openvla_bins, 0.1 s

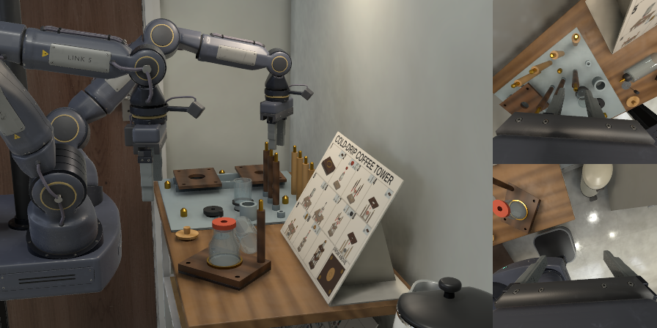R -175 38 1352, 1 96 29, -1 29 -96, 110. L 83 -57 1990, 0 96 28, -48 25 -84, 39. Base. Camera 712, -1 -96 -28

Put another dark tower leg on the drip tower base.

128 128 128 128 128 128 255 128 131 129 128 128 128 90 128 128 128
